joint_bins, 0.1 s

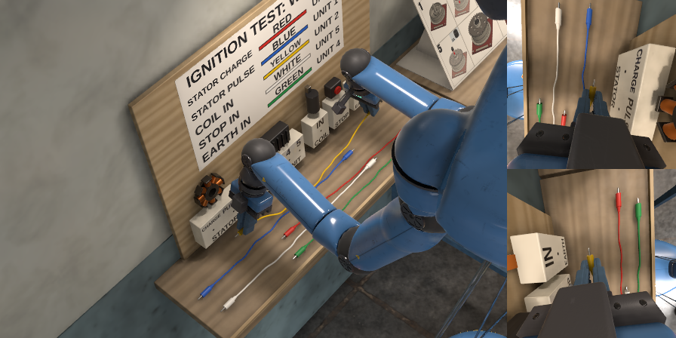R joints -1 22 79 -18 -99 85, 582 -273 938, 4 -31 -95, -100 -6 -3, 11. L joints -8 22 80 -16 -98 91, 586 209 938, 10 27 -96, 99 -8 8, 11. Torso joints 780. Base. Camera -299 869 2397, 51 -41 -75, -73 -67 -12

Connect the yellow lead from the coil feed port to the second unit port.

128 125 134 128 126 124 0 128 124 135 128 125 124 1 128 128 128 128
